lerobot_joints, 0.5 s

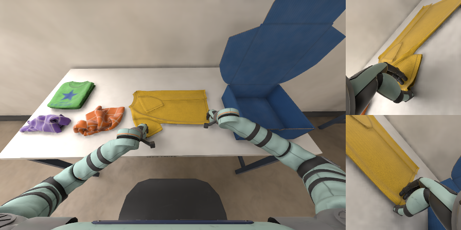R joints 31 48 -41 115 47 -88 83, 474 -203 13, 1 0 -100, 100 1 1, 25, tips 12 21 105, 18 59 105, 3 59 105. L joints 20 35 -41 129 39 -109 92, 389 140 13, 0 -1 -100, -100 -1 0, 26, tips 13 -20 104, 18 -59 106, 3 -59 105. Torso joints 248. Base. Head 0 48. Camera 131 -1 564, 58 0 -82, 0 -100 0
{"right_j1.pos": 31.2, "right_j2.pos": 48.3, "right_j3.pos": -41.3, "right_j4.pos": 115.0, "right_j5.pos": 46.8, "right_j6.pos": -88.4, "right_j7.pos": 83.3, "right_grip.pos": 31, "right_thumb_x.pos": 12.3, "right_thumb_y.pos": 21.5, "right_thumb_z.pos": 104.9, "right_index_x.pos": 17.6, "right_index_y.pos": 59.3, "right_index_z.pos": 105.4, "right_middle_x.pos": 3.4, "right_middle_y.pos": 59.3, "right_middle_z.pos": 105.0, "left_j1.pos": 19.7, "left_j2.pos": 34.7, "left_j3.pos": -41.1, "left_j4.pos": 128.7, "left_j5.pos": 39.2, "left_j6.pos": -109.0, "left_j7.pos": 91.6, "left_grip.pos": 33, "left_thumb_x.pos": 12.7, "left_thumb_y.pos": -20.0, "left_thumb_z.pos": 104.3, "left_index_x.pos": 18.0, "left_index_y.pos": -59.3, "left_index_z.pos": 105.7, "left_middle_x.pos": 3.5, "left_middle_y.pos": -58.6, "left_middle_z.pos": 105.0, "t1.pos": 248.1, "forward.pos": 0.0, "left.pos": 0.0, "turn_left.pos": 0.0, "pan.pos": 0.0, "tilt.pos": 47.9}

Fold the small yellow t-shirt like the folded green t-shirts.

{"right_j1.pos": 31.1, "right_j2.pos": 48.3, "right_j3.pos": -41.4, "right_j4.pos": 114.8, "right_j5.pos": 47.1, "right_j6.pos": -88.4, "right_j7.pos": 83.2, "right_grip.pos": 9, "right_thumb_x.pos": 12.4, "right_thumb_y.pos": 31.8, "right_thumb_z.pos": 104.9, "right_index_x.pos": 17.6, "right_index_y.pos": 49.5, "right_index_z.pos": 105.5, "right_middle_x.pos": 3.4, "right_middle_y.pos": 51.5, "right_middle_z.pos": 105.9, "left_j1.pos": 19.7, "left_j2.pos": 34.7, "left_j3.pos": -41.1, "left_j4.pos": 128.5, "left_j5.pos": 39.5, "left_j6.pos": -109.1, "left_j7.pos": 91.6, "left_grip.pos": 13, "left_thumb_x.pos": 12.8, "left_thumb_y.pos": -27.5, "left_thumb_z.pos": 104.3, "left_index_x.pos": 18.0, "left_index_y.pos": -48.5, "left_index_z.pos": 104.9, "left_middle_x.pos": 3.5, "left_middle_y.pos": -49.9, "left_middle_z.pos": 105.1, "t1.pos": 247.7, "forward.pos": -0.1, "left.pos": 0.0, "turn_left.pos": 0.0, "pan.pos": 0.0, "tilt.pos": 47.9}
